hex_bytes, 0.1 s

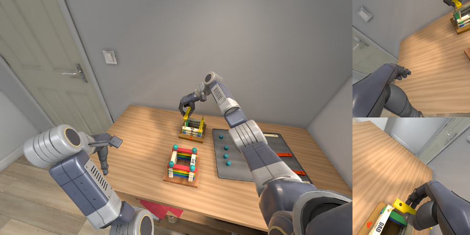R 59 474 606, 0 100 0, -96 0 29, 13, tips 15 32 124, 23 60 125, 6 60 125, -10 42 56, -22 41 51. L -242 423 288, 0 100 0, 13 0 -99, 96, tips 15 12 123, 21 -106 124, 4 -106 125, -13 -107 122, -28 -104 102. Base. Camera 626, 0 64 77, 100 0 0

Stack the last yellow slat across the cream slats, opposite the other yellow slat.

80080082A7FE8037EEFF7800800800800800800800800800800800800800800800800800800800800800000800800800800800800800800800800800800800800800800800800
